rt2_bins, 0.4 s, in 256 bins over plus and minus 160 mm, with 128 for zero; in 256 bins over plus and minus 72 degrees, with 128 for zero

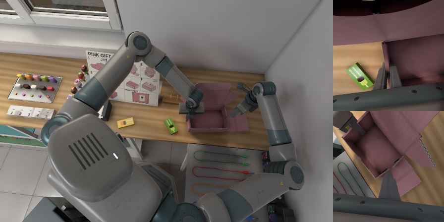R 657 -220 127, -10 16 -98, 96 -23 -14, 0. L 537 -23 31, 0 -1 -100, 57 -82 0, 9. Base. Camera 107 -161 1056, 35 24 -90, 57 -82 0

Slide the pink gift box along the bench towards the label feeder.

0 143 114 119 121 125 101 255 127 130 128 128 128 128 196 128 128 128
